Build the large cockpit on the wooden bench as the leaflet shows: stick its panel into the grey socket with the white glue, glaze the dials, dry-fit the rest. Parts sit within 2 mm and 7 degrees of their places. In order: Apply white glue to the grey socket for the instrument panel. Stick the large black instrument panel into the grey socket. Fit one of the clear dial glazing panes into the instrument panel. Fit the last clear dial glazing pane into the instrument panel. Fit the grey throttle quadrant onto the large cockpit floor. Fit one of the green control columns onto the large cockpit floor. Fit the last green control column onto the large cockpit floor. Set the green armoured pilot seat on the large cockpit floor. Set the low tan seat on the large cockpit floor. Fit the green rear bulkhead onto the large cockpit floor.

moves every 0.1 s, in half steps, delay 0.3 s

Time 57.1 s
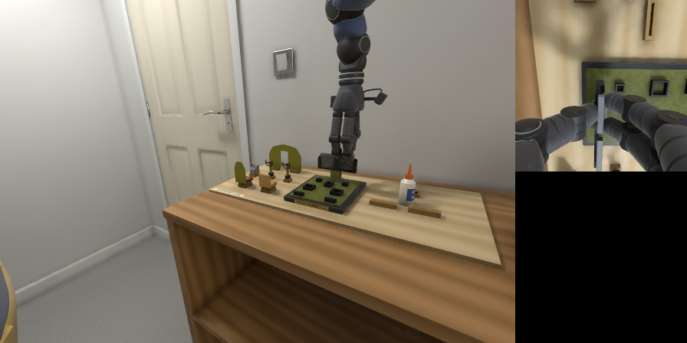C518 R560542407498600498434497425002t500487677i515511679m485512678e577419307

Rt500502499i500498499m500498499
Rt500499500i500501500m500501500
Rt500498500i500502500m500502500
Rt500497500i500503500m500503500
Rt500496500i500504500m500504500
Rt500494500i500507500m500506500
Rt500496500
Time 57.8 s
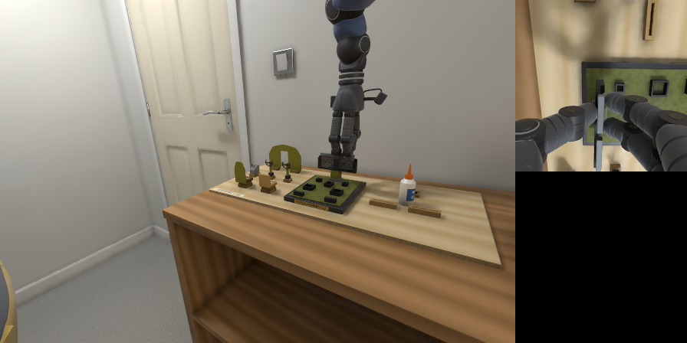C518 R560542407498600498434497424007t500484677i515513679m485514678e577419307

hold
hold
hold
hold
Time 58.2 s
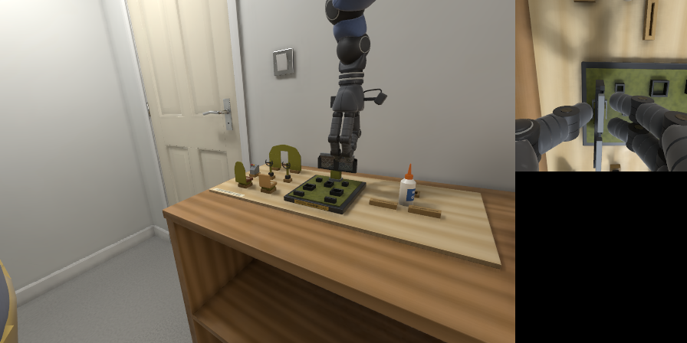C518 R560542407498600498434497424018t500479677i515520679m485520678e577419307

R497480500t500495500i500505500m500505500
R494462500
R483450506501506499500
R468450514504514496500
R440464532510528493500e488488516
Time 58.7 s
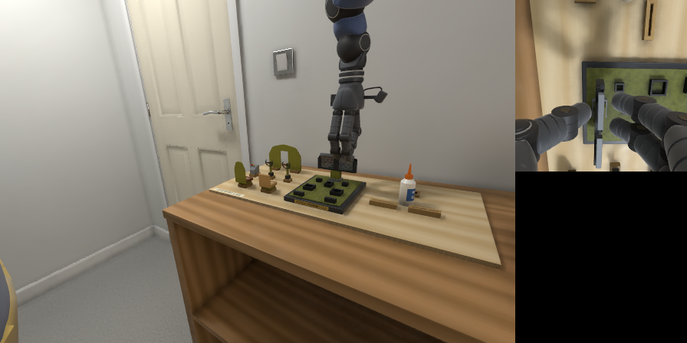C518 R560540408498600498434497424023t500476677i515522679m485522678e577418307

R417486545517542488500e485502530
R404502550522554488500e486516539
R407510547528560488500e484518540
R412510544531562490500e483518542
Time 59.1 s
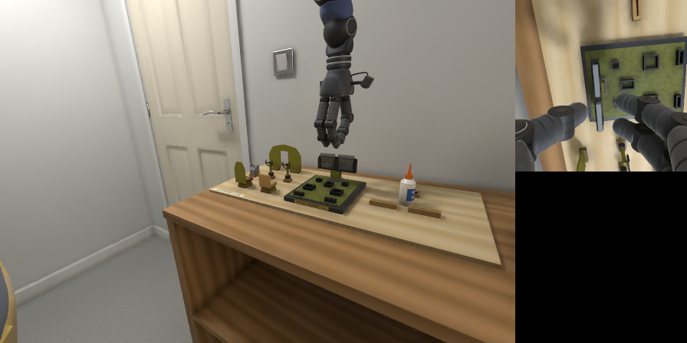C518 R549532414504600506421506439028t500474677i515525679m485524678e574414310

R415512541534562493500e479520549
R418512541537562496500e475522553
R418510541538560497500e468522560
R416512540540558502500e461524568
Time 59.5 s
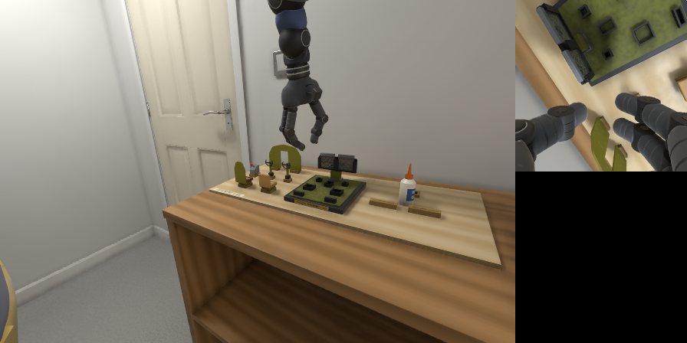C518 R533534423516597520405520476028t500474677i515525679m485525678e571416316

R414514542541556503500e450524577
R410514547544554506500e435524587
R405518548543550507500e421522593
R411524545537540507500e404498591
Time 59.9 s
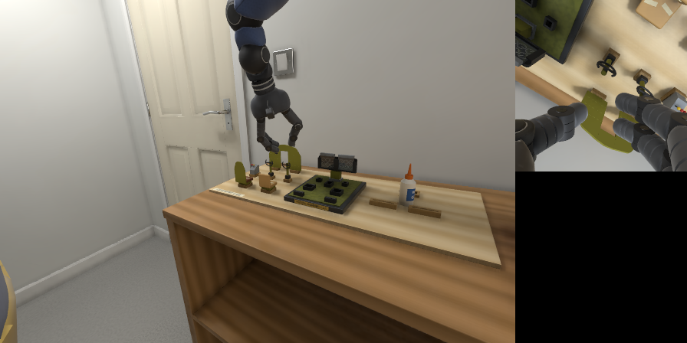C518 R517536433529589536405521525028t500474677i515525679m485525678e563419330

R423534538528530505500e408500581
R448538523517518502500e441522557
R472540512e474534533
R490526505
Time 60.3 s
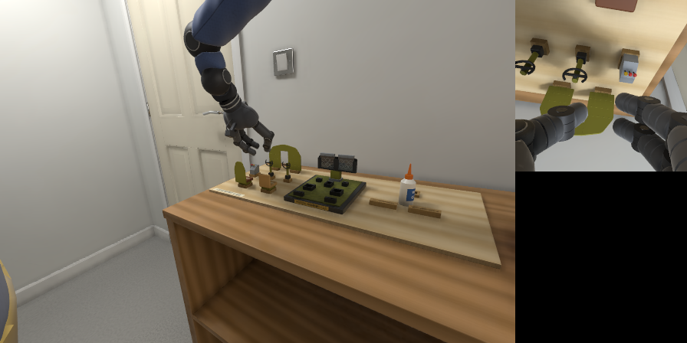C518 R499541443539578549419505558028t500474677i515525679m485525678e546421349

hold
hold
hold
hold
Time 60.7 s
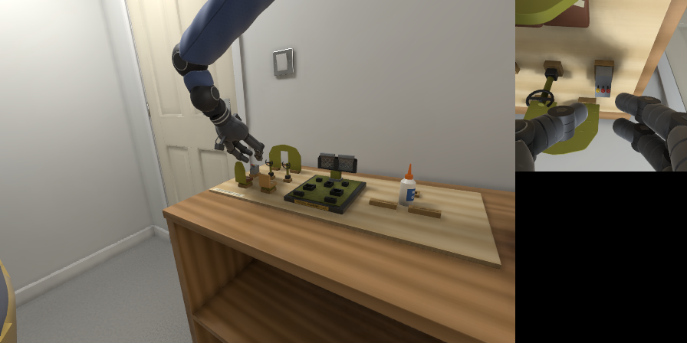C518 R494548446541576550422501563028t500474677i515525679m485525678e537425358

R499510501503500500500
R501522501504500501500
R500528500
R499528499
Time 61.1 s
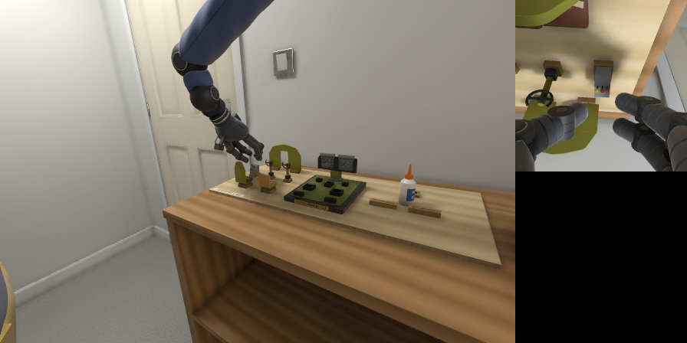C518 R493548446541576551422501562028t500474677i515525679m485525678e537425358

R496526499
R497524500
R497520500e497514506
R497516500e500512503
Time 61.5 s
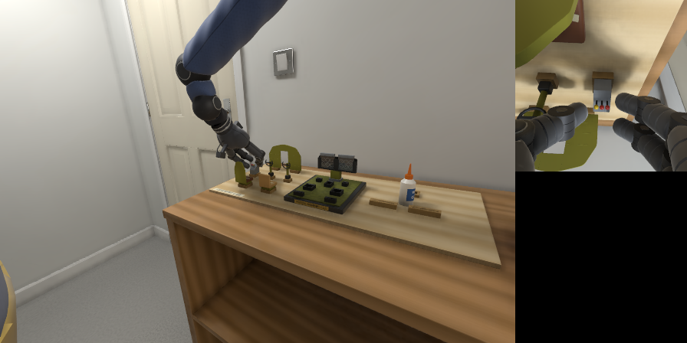C518 R494555446541575552422499562028t500474677i515525679m485525678e538431359

hold
hold
hold
Rt500506500i500494500m500494500
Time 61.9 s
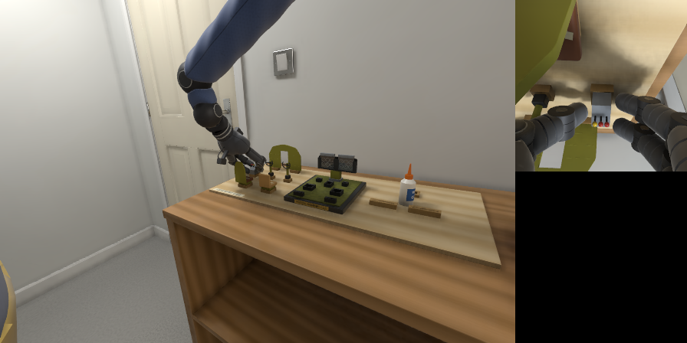C518 R494559447541575552422499562028t500474677i515525679m485525678e537433360

hold
Rt500506500i500494500m500494500
Rt500506500i500493500m500494500
Rt500502499i500497499m500498499
Rt500505498i500495498m500496498
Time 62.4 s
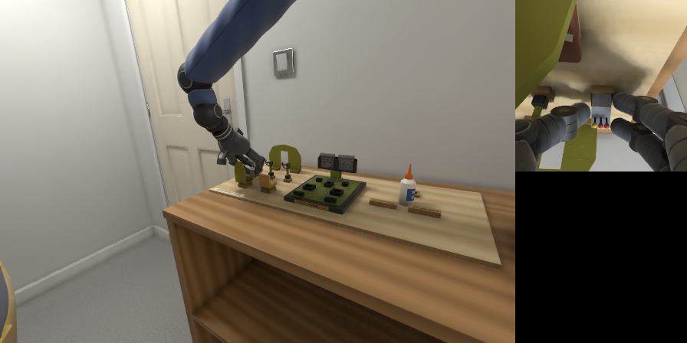C518 R494559447541575552422499562020t500478677i515521679m485521678e537433360

Rt500509496i500493496m500493497
Rt500510496i500492497m500492497
R499492499t500510496i500491497m500492497
R499484499
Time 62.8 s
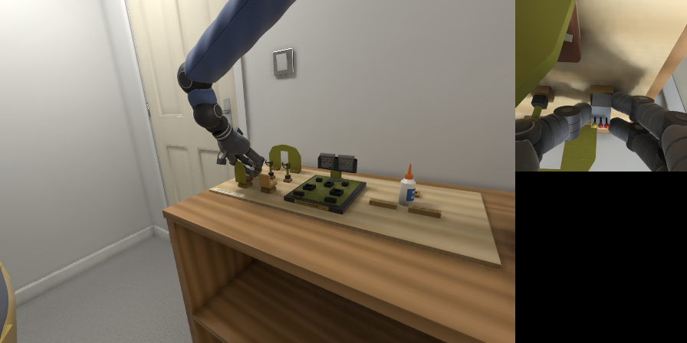C518 R494559447540575552422499562016t500480677i515519679m485519678e537433360

R499472499
R499460499
R504442493
R515422484e520448467
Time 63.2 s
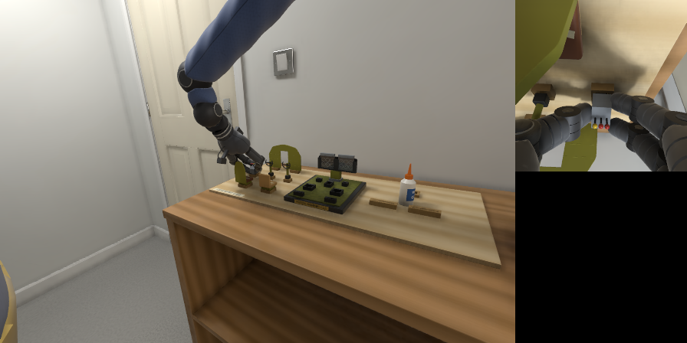C518 R494557447541575552422499562015t500481676i515518678m485518678e538431359

R533418471e535442451
R549428456e554452436
R566452444e570470426
R577476435e575484420
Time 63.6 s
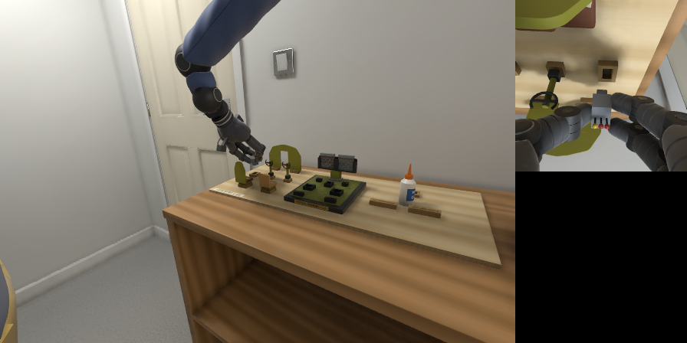C518 R496546445541575552422499562015t500481676i515518678m485518678e540424356

R581492431e579498415
R580504429e581510414
R580512429e579518412
R578516431500498500500e575518406
